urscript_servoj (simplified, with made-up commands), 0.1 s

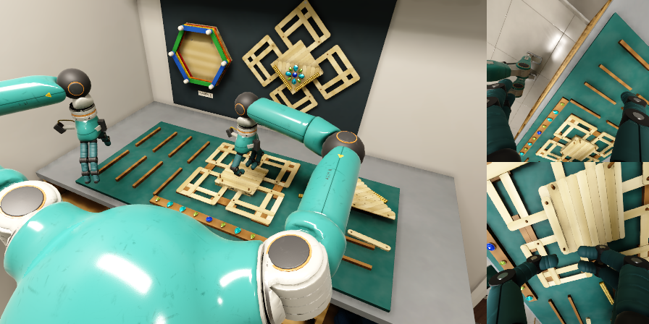R joints 114 44 -74 83 94 -92 91, 553 -61 899, 0 -1 -100, 89 -46 0, 25, tips 0 -21 129, 12 21 130, -12 21 130. L joints 122 105 -81 124 -70 92 66, 392 338 983, 1 0 -100, 94 33 1, 126, tips 0 88 138, 12 -86 139, -12 -87 139. Torso joints 394. Base. Camera -189 -208 1507, 78 17 -60, 22 -97 2
right: servoj([1.9838, 0.7707, -1.2989, 1.4506, 1.6486, -1.6042, 1.5943])
right: rq_move(204)
right: set_thumb([0.000, -0.021, 0.129])
right: set_index([0.012, 0.021, 0.130])
right: set_middle([-0.012, 0.021, 0.130])
left: servoj([2.1302, 1.8301, -1.4182, 2.1676, -1.2199, 1.6061, 1.1509])
left: rq_move(0)
left: set_thumb([0.000, 0.088, 0.138])
left: set_index([0.012, -0.086, 0.139])
left: set_middle([-0.012, -0.087, 0.139])
set_torso([0.394])
set_base([0.000, 0.000, 0.0000])

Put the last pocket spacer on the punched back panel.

right: servoj([1.9829, 0.7724, -1.2989, 1.4506, 1.6490, -1.6043, 1.5925])
right: rq_move(203)
right: set_thumb([0.000, -0.022, 0.129])
left: servoj([2.1311, 1.8278, -1.4174, 2.1687, -1.2198, 1.6063, 1.1548])
set_base([0.006, 0.027, -0.0684])
